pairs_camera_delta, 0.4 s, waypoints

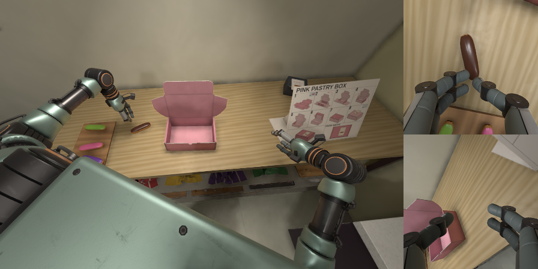R 308 20 612, -25 -30 92, 61 69 39, 49, tips 0 -34 146, 12 32 146, -12 32 146. L -364 -85 771, 9 54 84, 29 79 -54, 4, tips 0 11 145, 12 -10 146, -12 -10 146. Base. Camera 696, 0 -56 -83

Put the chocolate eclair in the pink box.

R: position x=+0 y=+0 z=+0 grip=+1 thumb thumb_x=+0 thumb_y=+0 thumb_z=+0 index index_x=+0 index_y=+0 index_z=+0 middle middle_x=+0 middle_y=+0 middle_z=+0 | L: position x=+6 y=+10 z=+18 rotation rx=+0.2 ry=-3.6 rz=-3.2 grip=+15 thumb thumb_x=+0 thumb_y=+9 thumb_z=+0 index index_x=+0 index_y=-9 index_z=+0 middle middle_x=+0 middle_y=-9 middle_z=+0 | base forward=+0 left=+0 turn_left=+0.0
